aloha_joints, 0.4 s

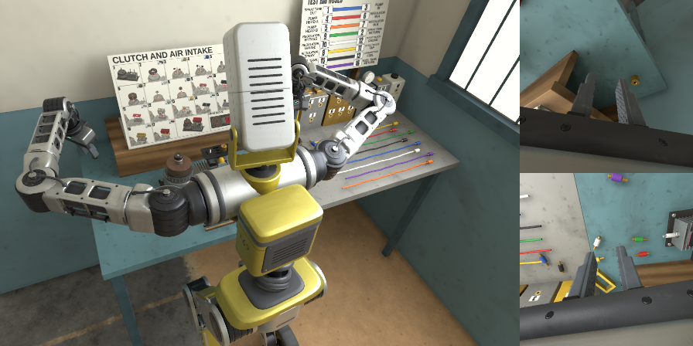R joints 108 71 -80 128 -68 108 58, 308 -271 985, 0 0 -100, -3 100 0, 27. L joints 86 56 -81 76 -84 82 -34, 544 329 876, 16 -24 -96, 81 59 -1, 27. Torso joints 306. Base. Camera -481 362 1696, 60 -42 -68, -49 -87 10
[1.503, 0.973, -1.408, 1.326, -1.461, 1.428, -0.600, 0.25, 1.891, 1.243, -1.390, 2.226, -1.180, 1.883, 1.020, 0.24, 0.306, 0.000, 0.000, 0.000]

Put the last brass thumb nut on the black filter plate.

[1.417, 0.732, -1.403, 0.962, -1.532, 1.188, -0.444, 0.25, 1.829, 1.366, -1.322, 2.228, -1.207, 1.925, 0.297, 0.24, 0.306, 0.000, 0.000, 0.000]
